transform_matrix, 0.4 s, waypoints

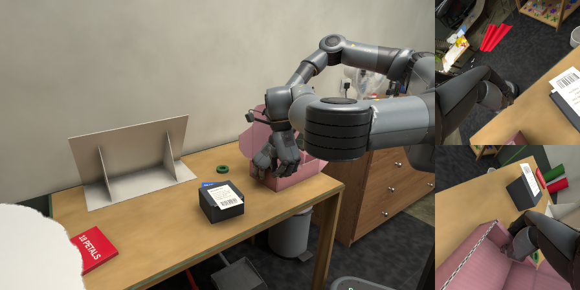R 531 -17 52, 15 -31 -94, 51 84 -20, 4, tips 16 33 123, 24 53 124, 6 53 124, -14 43 56. L 452 141 170, 27 -23 -94, 72 -59 35, 0, tips 17 -40 123, 24 -51 124, 6 -50 124, -13 -51 121. Base. Camera 292 859 592, 41 -82 -41, -90 -43 -3
right matrix: -0.849 0.506 0.152 0.531 0.445 0.840 -0.311 -0.017 -0.285 -0.196 -0.938 0.052; gripper: 0.004; thumb: 0.016 0.033 0.123; index: 0.024 0.053 0.124; middle: 0.006 0.053 0.124; ring: -0.014 0.043 0.056
left matrix: 0.634 0.725 0.271 0.452 0.774 -0.592 -0.225 0.141 -0.003 0.352 -0.936 0.170; gripper: 0.000; thumb: 0.017 -0.040 0.123; index: 0.024 -0.051 0.124; middle: 0.006 -0.050 0.124; ring: -0.013 -0.051 0.121
base: 0.000 0.000 0.000

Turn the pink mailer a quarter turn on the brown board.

right matrix: -0.853 0.499 0.152 0.531 0.439 0.843 -0.310 -0.016 -0.283 -0.198 -0.939 0.052; gripper: 0.000; thumb: 0.020 0.063 0.110; index: 0.023 0.039 0.117; middle: 0.006 0.041 0.117
left matrix: 0.634 0.725 0.270 0.453 0.774 -0.592 -0.226 0.141 -0.004 0.352 -0.936 0.170; thumb: 0.018 -0.043 0.122; index: 0.024 -0.050 0.124
